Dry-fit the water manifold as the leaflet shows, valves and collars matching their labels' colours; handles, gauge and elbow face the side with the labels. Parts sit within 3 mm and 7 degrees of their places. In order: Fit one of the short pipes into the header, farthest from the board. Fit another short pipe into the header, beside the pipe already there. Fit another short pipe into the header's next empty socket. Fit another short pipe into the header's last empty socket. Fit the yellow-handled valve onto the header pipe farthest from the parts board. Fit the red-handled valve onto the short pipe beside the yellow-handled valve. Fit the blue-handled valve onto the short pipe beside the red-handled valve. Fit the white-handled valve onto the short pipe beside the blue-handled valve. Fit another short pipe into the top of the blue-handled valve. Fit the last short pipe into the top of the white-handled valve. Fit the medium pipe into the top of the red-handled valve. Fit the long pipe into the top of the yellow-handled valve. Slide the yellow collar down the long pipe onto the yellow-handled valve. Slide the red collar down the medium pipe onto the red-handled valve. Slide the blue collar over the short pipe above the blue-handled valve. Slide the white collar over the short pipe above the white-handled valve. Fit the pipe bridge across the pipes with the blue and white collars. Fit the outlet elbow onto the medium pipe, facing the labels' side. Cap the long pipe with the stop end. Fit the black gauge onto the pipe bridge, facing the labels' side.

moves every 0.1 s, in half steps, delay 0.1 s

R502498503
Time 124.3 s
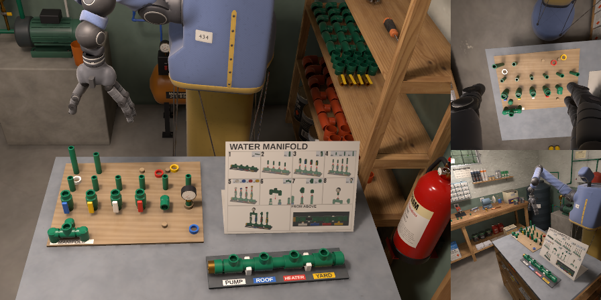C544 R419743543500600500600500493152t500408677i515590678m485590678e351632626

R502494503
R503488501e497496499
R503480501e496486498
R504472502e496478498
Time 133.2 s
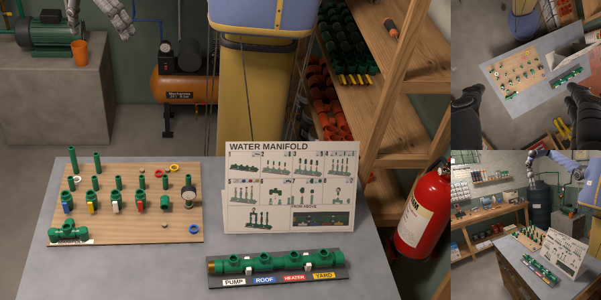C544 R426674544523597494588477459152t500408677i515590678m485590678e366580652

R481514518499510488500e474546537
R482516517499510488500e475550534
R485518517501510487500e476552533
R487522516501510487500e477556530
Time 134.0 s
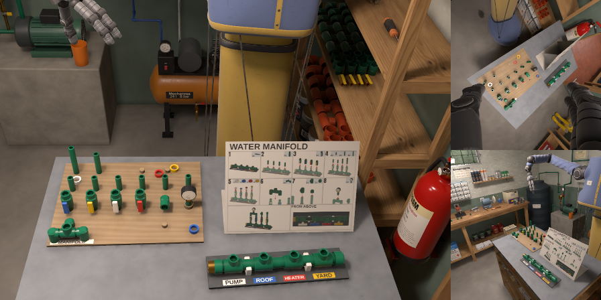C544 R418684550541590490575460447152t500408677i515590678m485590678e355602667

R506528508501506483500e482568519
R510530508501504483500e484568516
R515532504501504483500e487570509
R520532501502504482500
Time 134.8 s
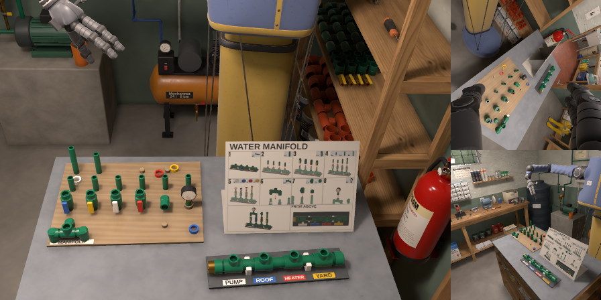C544 R424698551564576488557443440152t500408677i515590678m485590678e349634671

R545528492502498482500e496574483
R548528489502498482500e498572479
R552526487503498483500e499564474
R558526485503496483500e503562469
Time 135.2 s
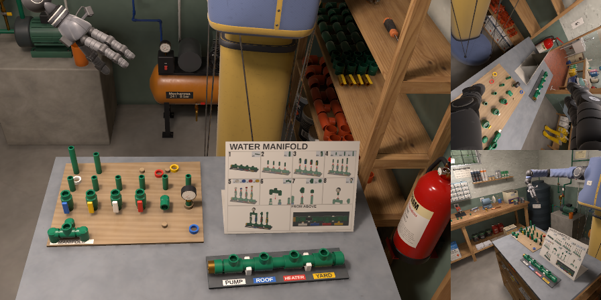C544 R433705549574567490549437440152t500408677i515590678m485590678e348650667

R567522481502494482500e505570458
R569522480501492483500e509564460
R565520483502492484500e510554462
R565516483501492487500e512552456
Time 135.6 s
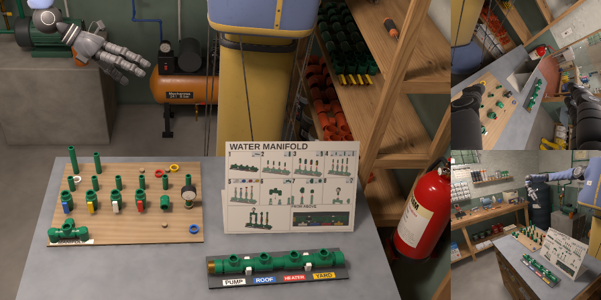C544 R446710545582557495543432441152t500408677i515590678m485590678e350665659

R564514481499492488500e512546453
R563512479499492491500e514540452
R562512478497492492500e515538447
R562510478497490495500e516532446
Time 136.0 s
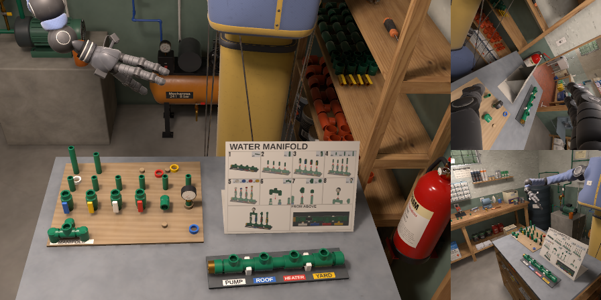C544 R460714541587549501541429443152t500408677i515590678m485590678e353676647

R561510476496490498500e517526443
R560508474496492498500e518522444
R558508475494492499500e519518442
R557506477494490502500e520514443
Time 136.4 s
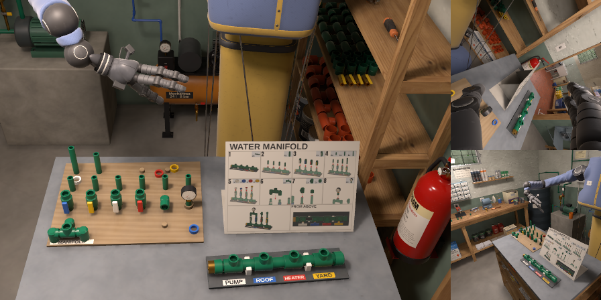C544 R473717535588547507543426448152t500408677i515590678m485590678e357683634

R559506477494490502500e520510441
R558506475492490503500e522506439
R557504477492490503500e522500439
R558502478493490504500e523492437
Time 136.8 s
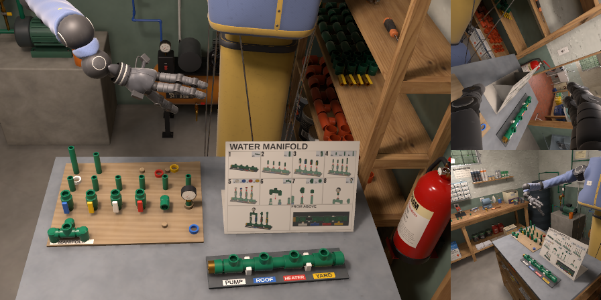C544 R486719529587548511547424455152t500408677i515590678m485590678e362686620

R559502480492488506500e525492437
R557502481492488506500e526492439
R558502483493490507500e526486439
R557500484493490507500e526482439
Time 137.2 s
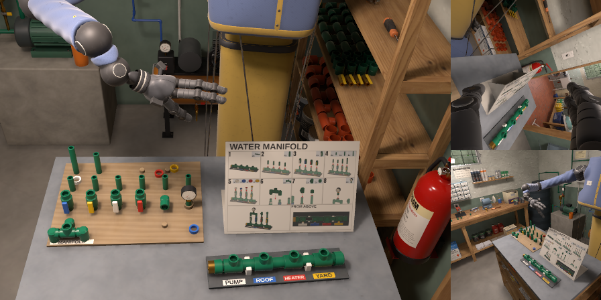C544 R498720524584551517553424464152t500408677i515590678m485590678e368684605

R554498483493488507500e529480439
R550500485492488510500e531476438
R550500485491488511500e530470441
R549500487492490510500e530468444
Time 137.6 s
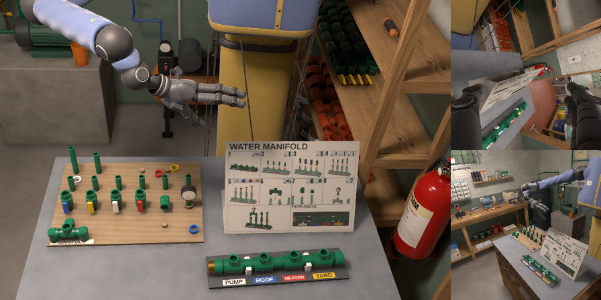C544 R509721521580557521561425473152t500408677i515590678m485590678e375680591

R547498488492490510500e531466446
R543498488491488511500e532464447
R543498488491488511500e533462449
R538498489491490511500e533460452
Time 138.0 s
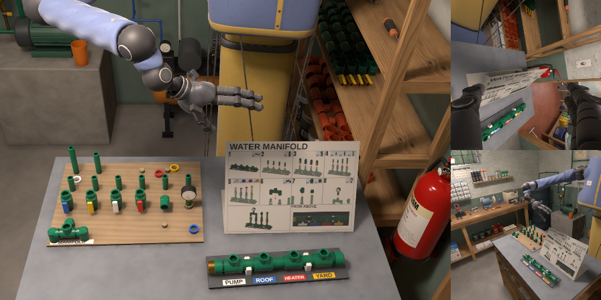C544 R519722517573564525568429484152t500408677i515590678m485590678e383673578

R535498488489490512500e532456454
R533498488490490514500e535456455
R528498488490490514500e535452455
R527498489490490514500e534452461
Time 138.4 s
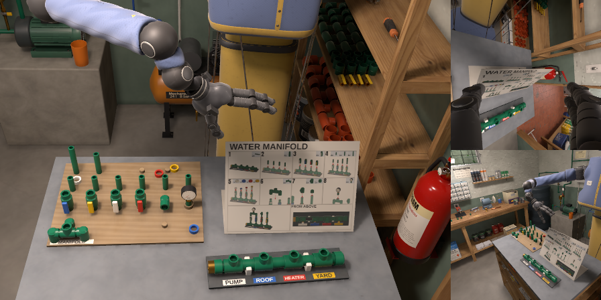C544 R526723514565572525575434494152t500408677i515590678m485590678e390663568

R524498489492490513500e535454462
R521498488490490514500e535450462
R520496487490492514500e534448468
R517496486490492514500e532450469
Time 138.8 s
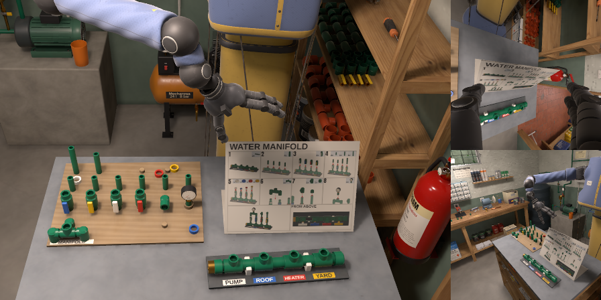C544 R531723511556579525581442505152t500408677i515590678m485590678e398653560

R513496487490492514500e533452473
R511494488490492514500e535450477
R508494487490492514500e536448478
R507496486491492516500e535456477
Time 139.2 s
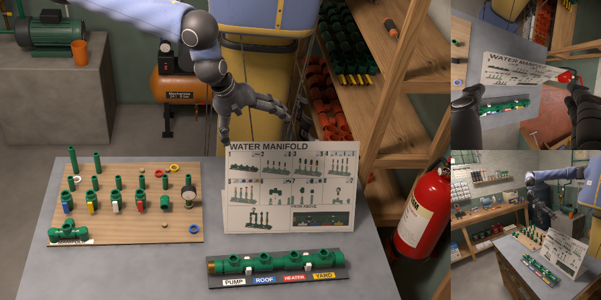C544 R533723507546586522586450514152t500408677i515590678m485590678e406641554

R505490482490494514500e537452480
R503494486490494514500e535452484
R501492487490494514500e530454487
R498490487492494513500e534456487
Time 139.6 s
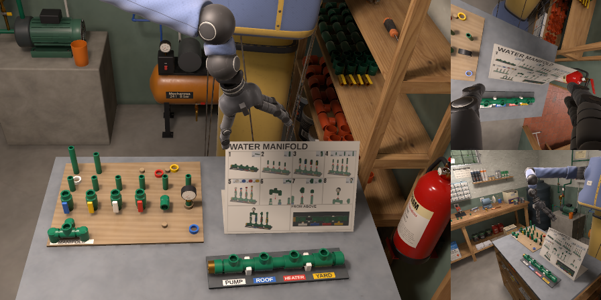C544 R533722503536591519589461522152t500408677i515590678m485590678e413630550

R497490485492496513500e531458489
R497490485492496513500e529460490
R496490486492496513500e530460492
R496488486492494513500e529460493
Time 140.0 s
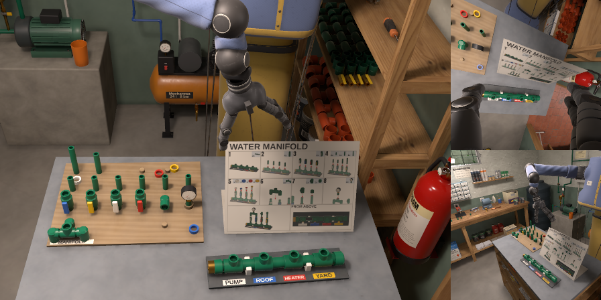C544 R532721500526595514591471528152t500408677i515590678m485590678e420621547

R496488486492496513500e529464493
R494486484493496512500e526466495
R494488487493496512500e524470496
R494488487492498510500e522472497
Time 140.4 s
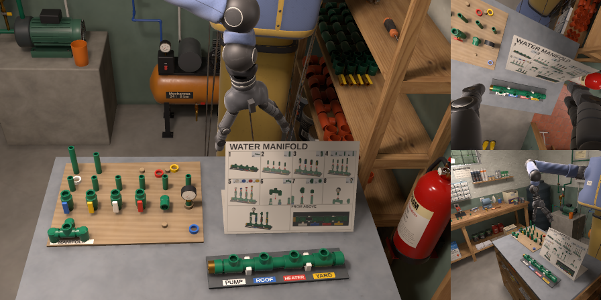C544 R530719496518598510593480532152t500408677i515590678m485590678e426612546

R494488487494498509500e521472498
R493486490494496509500e523470499
R493488490494496509500e521476498
R495486489496498508500e519476499
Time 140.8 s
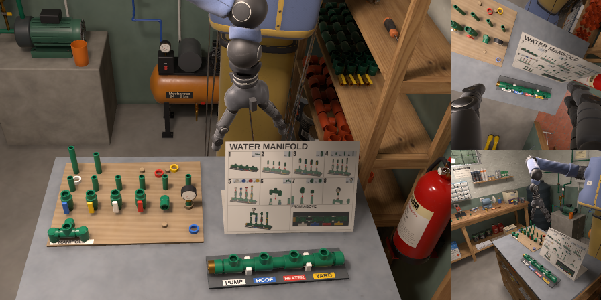C544 R528717492511599505593488535152t500408677i515590678m485590678e430605546

R494488492496500508500
R496488493496498508500
R496490493496498508500
R496490493e512486499
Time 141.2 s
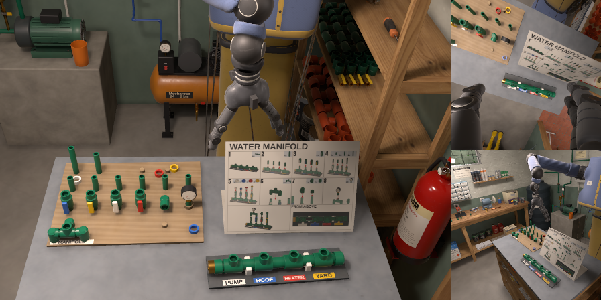C544 R526715490505600502593494537152t500408677i515590678m485590678e434600546

R497492495498500504500e510486501
R498492497496498505500e510490501
R499492498e509494499
R500492500498500504500
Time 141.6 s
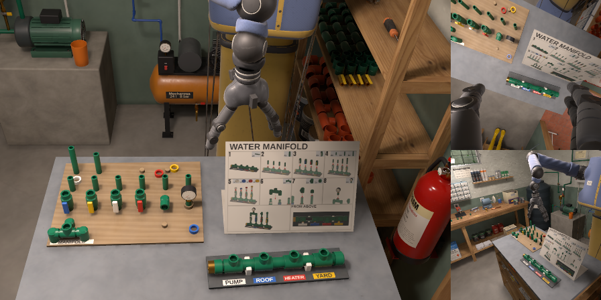C544 R524713488502600500593498538152t500408677i515590678m485590678e436596547

R500494500
hold
hold
hold
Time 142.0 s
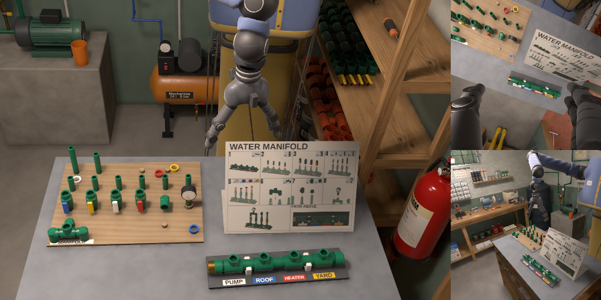C544 R524713487500600499593500538152t500408677i515590678m485590678e437595547

hold
hold
R505496504
R507494503
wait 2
R501498504t500501500i500499500m500499500
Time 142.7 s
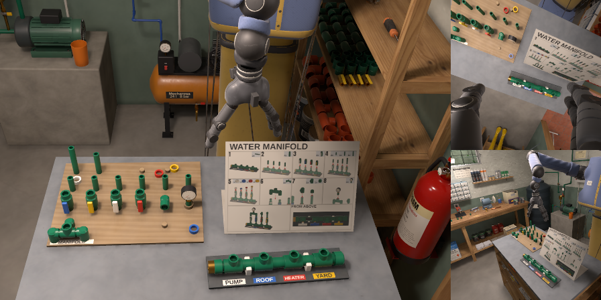C544 R524712487500600499593500538152t500408677i515590678m485590678e437595547

R498502508t500509500i500491500m500491500
R496504512t500512500i500488500m500488500
R493506514t500511500i500489500m500489500
R493506514t500509499i500490499m500490499
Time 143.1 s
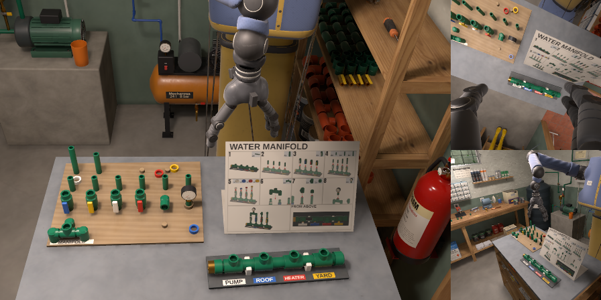C544 R523713488500600499593500538143t500416677i515582679m485582679e436595547

R491508518t500507500i500489500m500489500
R488510522t500506500i500489500m500489500
R485514524t500506500i500488500m500488500
R485516527500498500500t500507500i500489500m500489500
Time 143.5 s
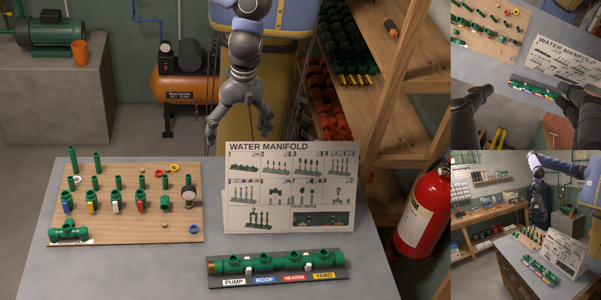C544 R521715492500600499593500538120t500426677i515569678m485569678e432596548

R483516528t500507500i500489500m500489500
R481514529t500508500i500488500m500488500e473508511
R481516529t500508500i500488500m500488500e473510511
R481518532t500509500i500488500m500488500e471516510
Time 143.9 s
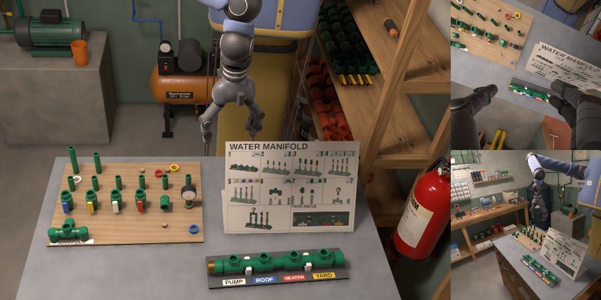C544 R516719497500600499592500539099t500434677i515556678m485556678e427598551

R479520533502500499500t500509500i500488500m500488500e467516512
R479520533t500509500i500488500m500488500
R478518532t500509500i500488500m500488500
R478518532500498500500t500511500i500488500m500488500
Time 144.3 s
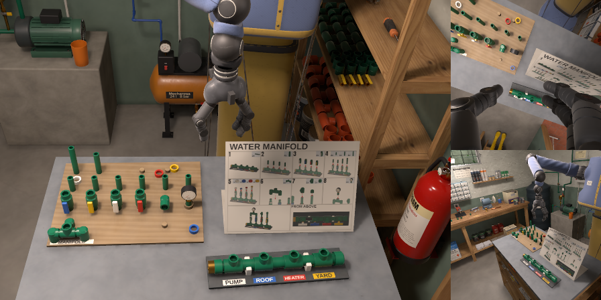C544 R511724504501600499592500539074t500445677i515541678m485541678e420600553

R479518533t500511500i500494500m500494500
R479518533502500499500t500512500i500495500m500495500
R479520533t500512500
R480520531t500501500
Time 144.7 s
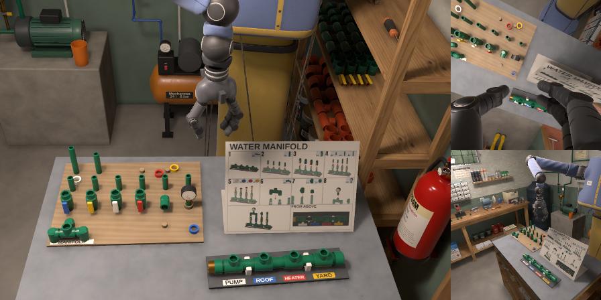C544 R505729511501600499592499540051t500458677i515531678m485531678e413604556

R482522531500498500500t500508498i500493498m500493498
R481524529t500505500i500499500m500499500e473518513
R480524531t500507499i500496499m500496499e474514515
R480524531502500499500t500513497i500492498m500492498
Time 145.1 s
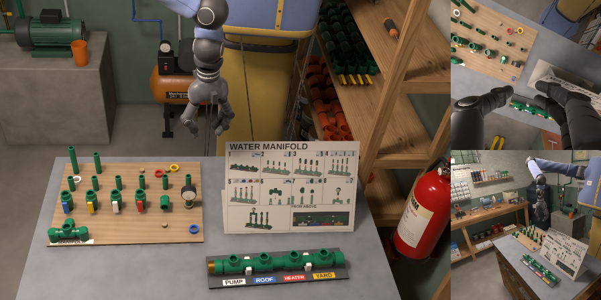C544 R500734517502600499592499540037t500466676i515526677m485526677e408607559

R483524528t500501500i500503500m500503500
R483526526
R485528524500498500500
R485528524i500503501m500503501
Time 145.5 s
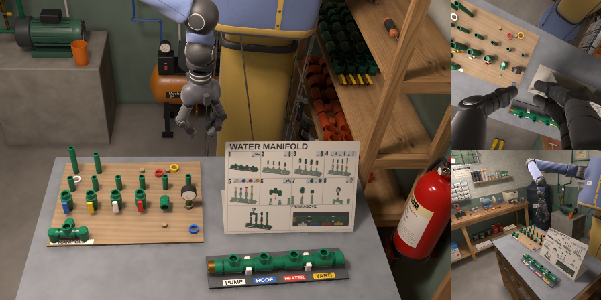C544 R495740523502600500592498540032t500471676i515527677m485527677e403611562

R485530524
R487530523
R488532522e486520507
R489534519502498499500
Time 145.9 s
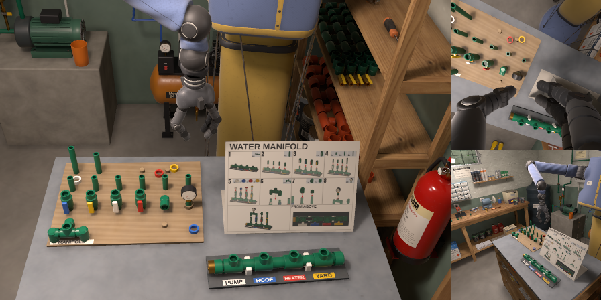C544 R492748528503600500591497541038t500469676i515530678m485530678e399616564

R489536519
R488534518
R490536517
R491538516
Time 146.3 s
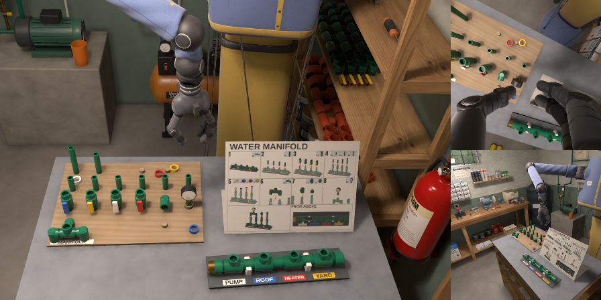C544 R489756532503600501591497542038t500469676i515530678m485530678e396621565

R493538514e486526504
R494538513e488524503
R495538511500498500500e488528503
R494540513e491530504
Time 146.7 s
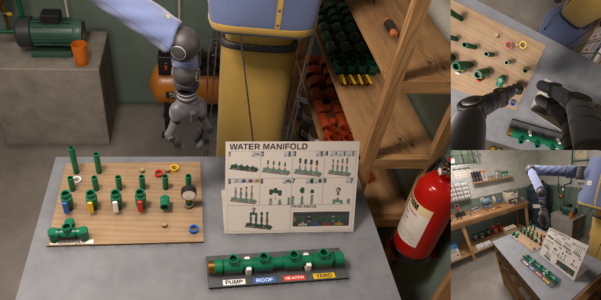C544 R486765534503600501591496542038t500469676i515530678m485530678e395626565

R496540512e492532503
R497540509499500498500e491528504
R497540507e492534503
R498542508e486550507
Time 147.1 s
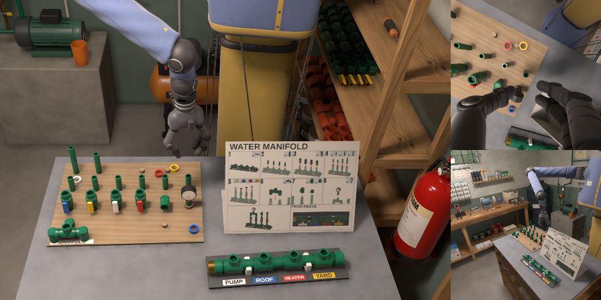C544 R485774536504600502590496543038t500469676i515530678m485530678e394632564

R498538508500500500500e482560512
R499534506500498500500e487552509
R501534504e495538503
R499534503e497526499
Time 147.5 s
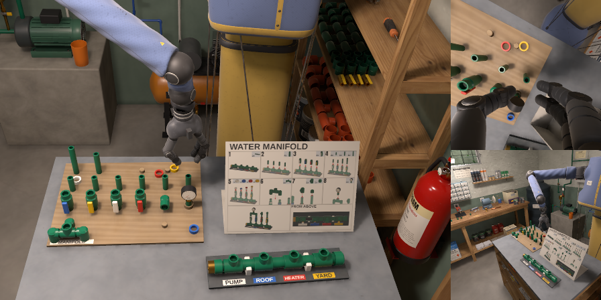C544 R484784538504600502590495543038t500469676i515530678m485530678e392643565

R501532504e498524501
R501522502499500498500e496516501
R502520503
R502516503
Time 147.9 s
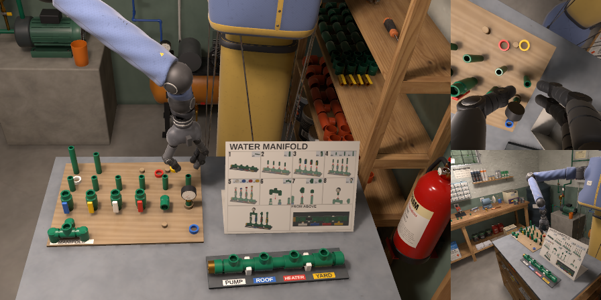C544 R484791538504600502590495544038t500469676i515530678m485530678e393648564

R501514502
R501514502
hold
R504500502
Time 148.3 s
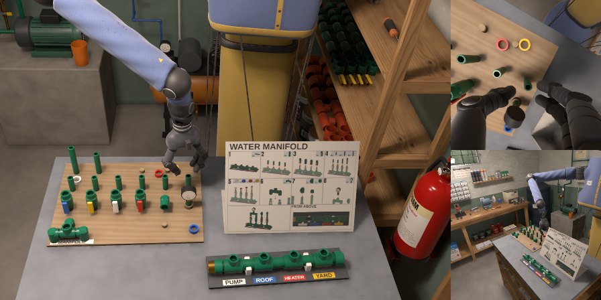C544 R483795538505600502590495544038t500469676i515530678m485530678e393651564

hold
hold
R504508502t500504500i500496500m500496500
R507518503i500495500m500495500
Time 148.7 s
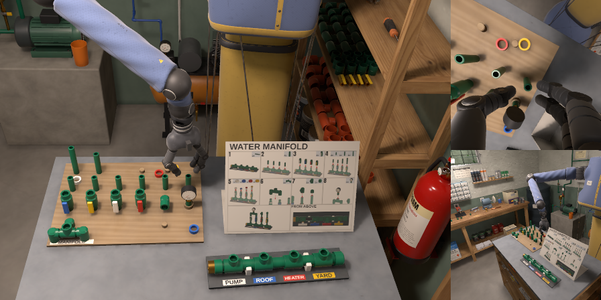C544 R484796538505600502590495544038t500469676i515530678m485530678e393651564

R508526502t500505500i500495500m500495500
R507528500i500498499m500498499
R506526501t500511497i500491498m500491498
R502522503t500503499i500497499m500497499
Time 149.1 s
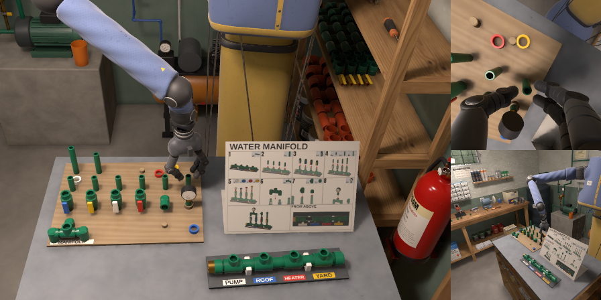C544 R485802538505600502590495543027t500475676i515524678m485524678e395655563

R501514502t500509497i500493498m500493498e502506499
R501508502t500496502i500502501m500502501e503502498
Re498502501
hold
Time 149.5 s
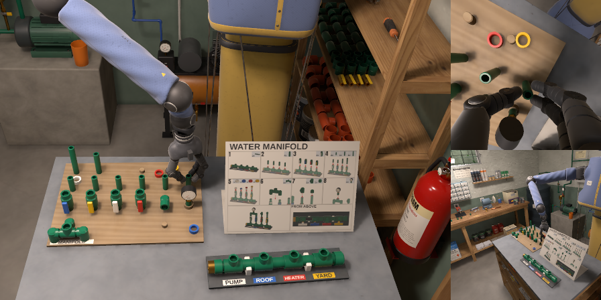C544 R485805538505600502590495544017t500480675i515520677m485520677e396657562

Ri500502501m500502501
R503498501
hold
hold
hold
R501498502
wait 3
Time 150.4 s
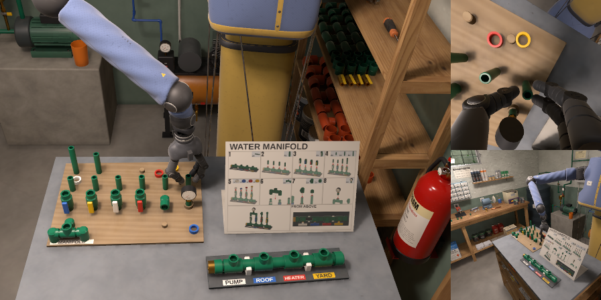C544 R485806538505600502590495544024t500476677i515523678m485523678e396657562

Rt500505500i500495500m500495500
hold
Rt500505500i500495500m500495500
Rt500501500i500499500m500499500
Rt500507497i500495498m500495498
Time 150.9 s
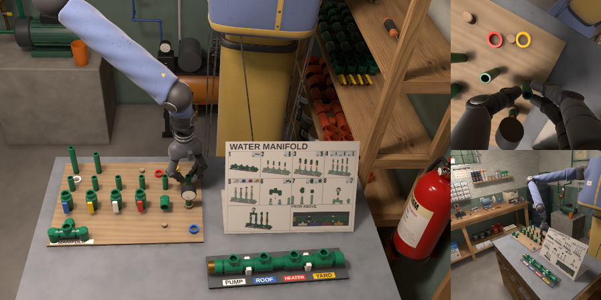C544 R485806538505600502590495544014t500481677i515518678m485518678e396657562

Rt500502500i500497500m500497500
Rt500506498i500495498m500495498
Rt500512496i500490497m500491497
Rt500517492i500487495m500487495
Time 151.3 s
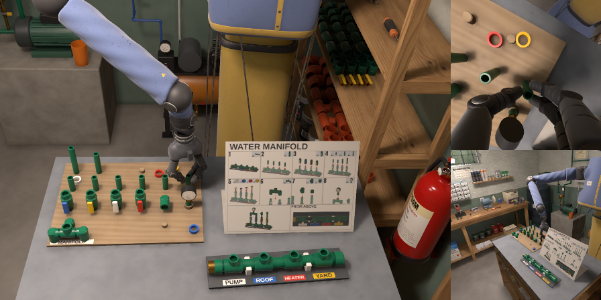C544 R485806538505600502590495544009t500484676i515516678m485515677e396657562

Rt500514494i500489496m500490496
R503494501t500512495i500490497
R503486501t500510496i500492497m500491497
R501478502t500509496m500492497
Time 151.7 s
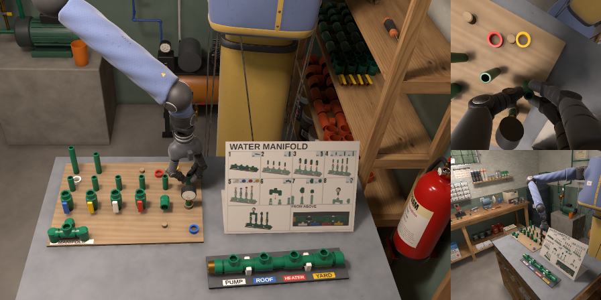C544 R485805538505600502590495543006t500486675i515514677m485515677e396657562

R501470502t500509497i500493498m500493498
R502466503t500508497i500494498
R502464503t500507497m500494498
R503466501i500495498
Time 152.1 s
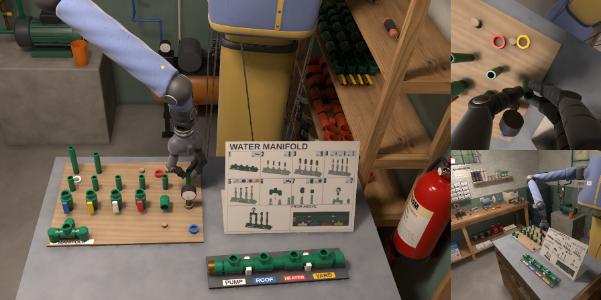C544 R485799538505600502590495544007t500485676i515514678m485515678e394654563

R503474501t500506498i500496498m500495498
R504484502t500505498
R504492502i500496499m500496499
hold
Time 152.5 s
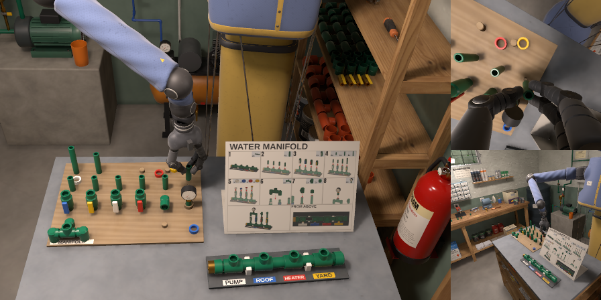C544 R485794538505600502590495543007t500485676i515515677m485515677e393651564

hold
R501480502
R501458502t500504498i500497498
R503436501i500497499e491460508
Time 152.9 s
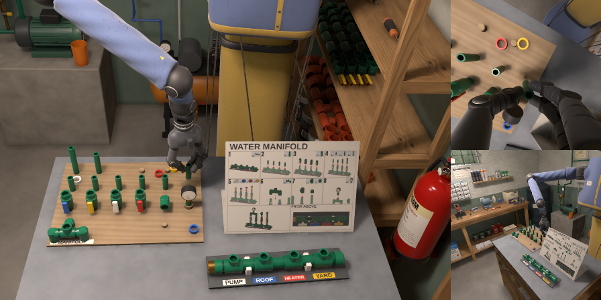C544 R485792538505600502590495544008t500485676i515515678m485515678e393650564

R506420501t500504499m500497499e494448509
R508406497m500496499e492442510
R507398496503502501500t500506498i500495498m500495498e488440515
R510392486i500496498e493434512
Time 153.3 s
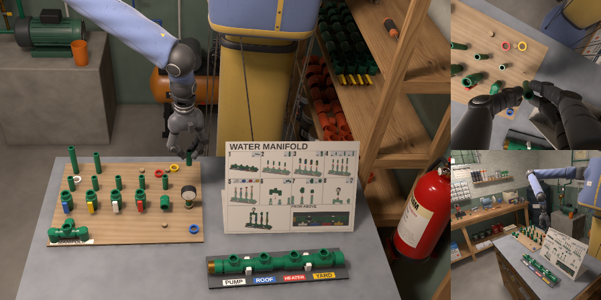C544 R485773537505600501590495543008t500484676i515515678m485515678e391639566

R513402487t500504498i500497499m500496499e503444508
R518404481i500498499m500497499e503448505
R522418478e507456500
R524430472500502500500e517460493
